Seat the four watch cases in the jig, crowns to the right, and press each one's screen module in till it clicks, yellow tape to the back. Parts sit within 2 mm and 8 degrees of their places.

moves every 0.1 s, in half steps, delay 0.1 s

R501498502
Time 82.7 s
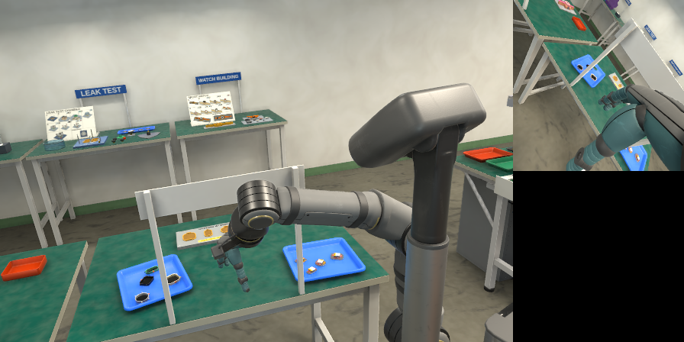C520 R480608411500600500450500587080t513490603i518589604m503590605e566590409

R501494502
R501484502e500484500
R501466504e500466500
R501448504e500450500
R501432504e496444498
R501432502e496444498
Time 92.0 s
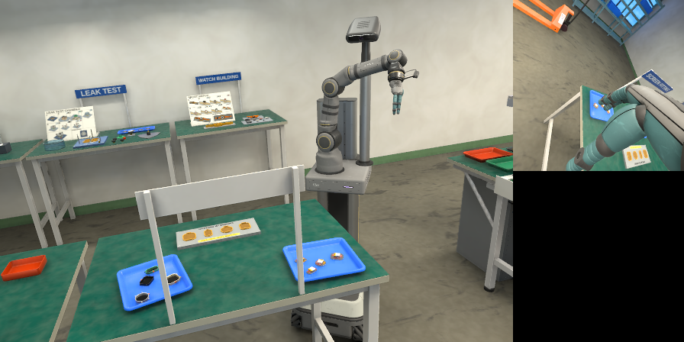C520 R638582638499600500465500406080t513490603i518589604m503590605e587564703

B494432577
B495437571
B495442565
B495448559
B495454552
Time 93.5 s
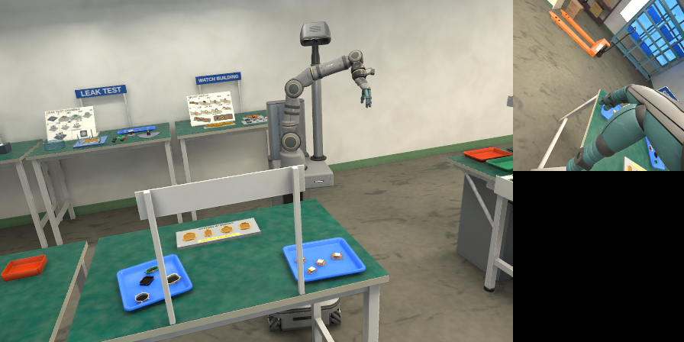C520 R618582680499600500504500400080t513490603i518589604m503590605e543564722

B500498501
B501492502
B503485503
B505476504
B506469506
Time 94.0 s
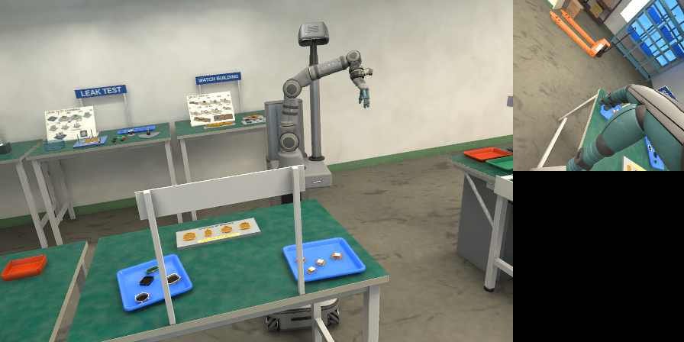C520 R615582680499600500505500400080t513490603i518589604m503590605e540564721

B507462508
B508456509
B510450511
B511444512
B512439513
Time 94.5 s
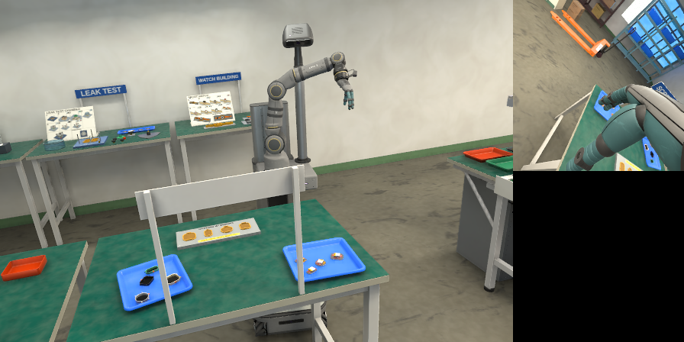C520 R596582678499600500508500400080t513490603i518589604m503590605e521564717

B513434513
B514430514
B514427515
B514425516
B515424516
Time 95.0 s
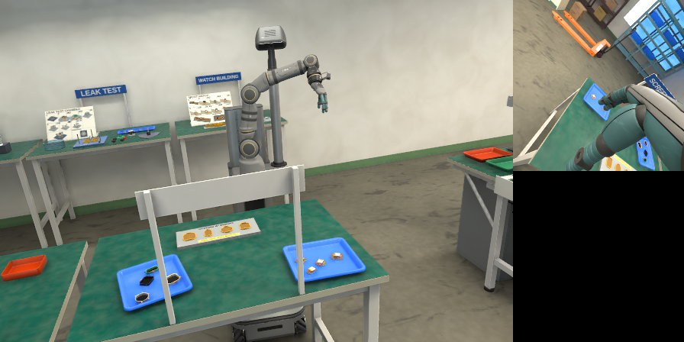C520 R565582672500600500512500401080t513490603i518589604m503590605e490564708

B515423516
B515423516
B515424516
B515426516
B514428515
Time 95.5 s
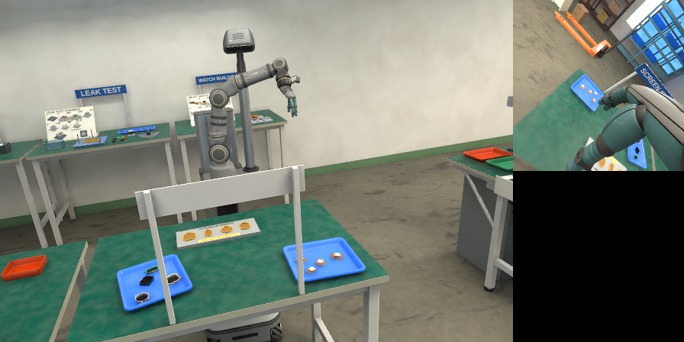C520 R534582665500600500518500402080t513490603i518589604m503590605e454564696

B513431514
B513435513
B512440513
B511445512
B509451511
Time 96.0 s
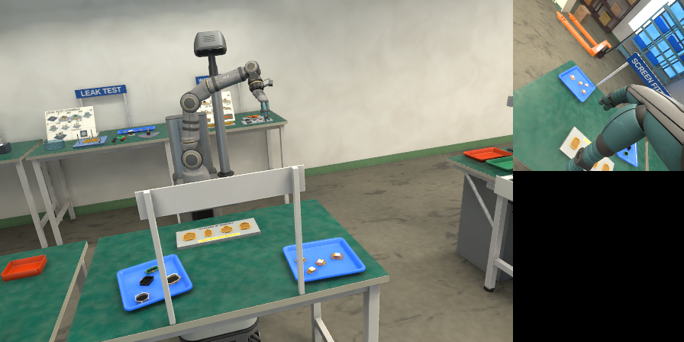C520 R501582656500600500523500403080t513490603i518589604m503590605e422564683

B508457509
B507464507
B506471506
B504478505
B502486503
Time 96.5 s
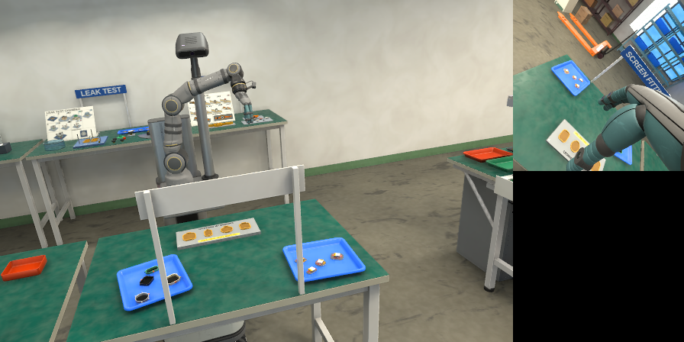C520 R485582650500600500526500403080t513490603i518589604m503590605e403564675

B501493501
hold
B500499500
B500498499
B501495499
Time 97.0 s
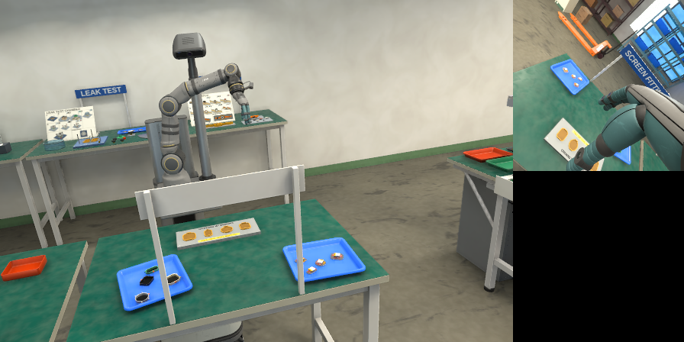C520 R483582650500600500526500403080t513490603i518589604m503590605e400564673

B501494499
B501493499
B501492498
B501491498
B501491497
